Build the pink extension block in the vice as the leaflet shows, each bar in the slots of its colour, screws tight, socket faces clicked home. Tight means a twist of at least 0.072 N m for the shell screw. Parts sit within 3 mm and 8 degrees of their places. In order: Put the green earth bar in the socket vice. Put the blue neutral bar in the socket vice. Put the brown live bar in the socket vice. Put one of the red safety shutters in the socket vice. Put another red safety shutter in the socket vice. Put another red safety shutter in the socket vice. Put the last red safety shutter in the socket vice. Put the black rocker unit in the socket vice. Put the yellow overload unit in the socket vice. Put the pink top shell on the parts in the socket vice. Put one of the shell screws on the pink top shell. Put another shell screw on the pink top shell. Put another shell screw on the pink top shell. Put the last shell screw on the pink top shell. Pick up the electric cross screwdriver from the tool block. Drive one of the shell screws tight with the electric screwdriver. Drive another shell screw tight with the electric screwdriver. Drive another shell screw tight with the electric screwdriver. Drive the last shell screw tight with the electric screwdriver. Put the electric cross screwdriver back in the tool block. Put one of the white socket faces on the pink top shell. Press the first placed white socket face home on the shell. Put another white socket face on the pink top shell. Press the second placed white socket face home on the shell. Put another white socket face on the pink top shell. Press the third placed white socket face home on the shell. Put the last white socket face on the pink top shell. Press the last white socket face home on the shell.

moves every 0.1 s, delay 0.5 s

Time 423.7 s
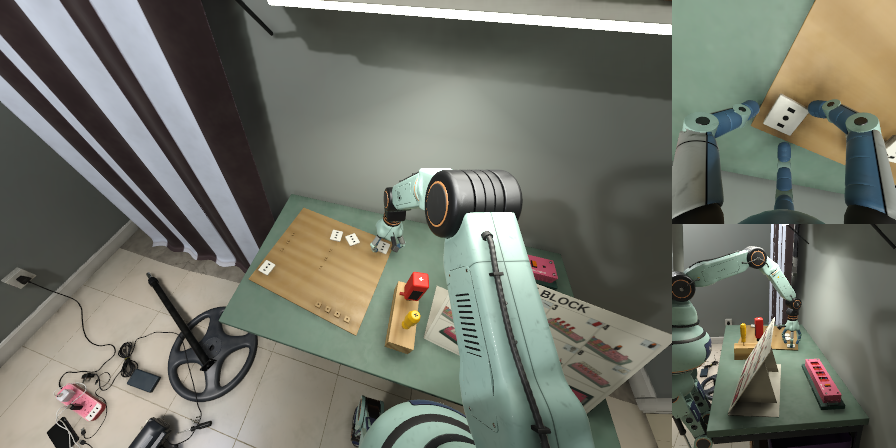C553 R549695369500600500411500545064t500460647i534520647m466520647e553569308

hold
Rt500505500i496497500m504497500
Rt500505500i495498500m504497500
Rt500505500i499500500m501500500
Rt500505500m500501500
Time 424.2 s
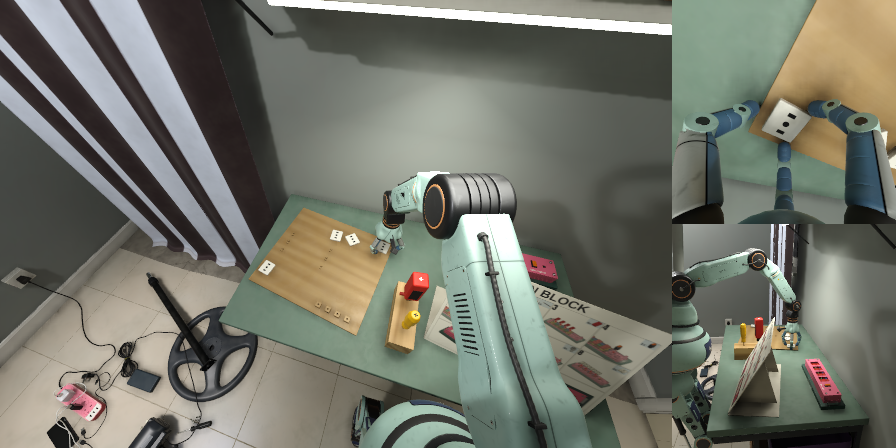C553 R549697369500600500411500545064t500460647i534520647m466520647e553571309

Rt500505500
Rt500505500
Rt500505500
Rt500505500
Rt500502499i496498499m504498499
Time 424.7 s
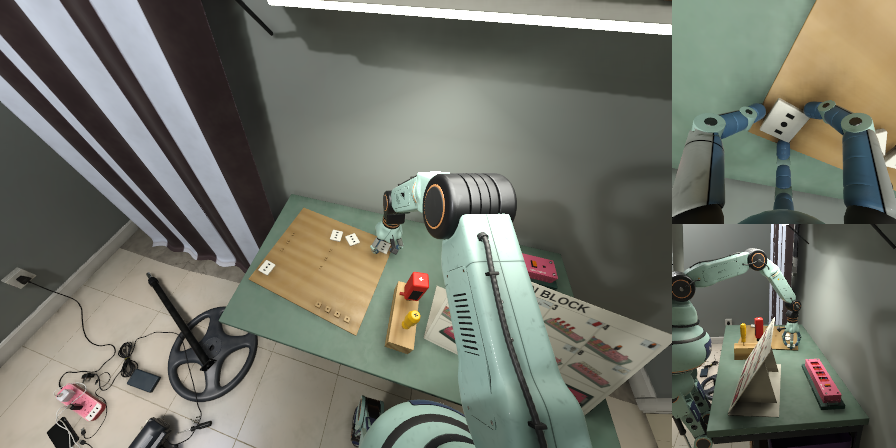C553 R549697369500600500411500545052t500468647i531517647m469517647e553571309

Rt500504498i491495497m509495497
Rt500506497i488493496m512493496
Rt500507497
hold
hold
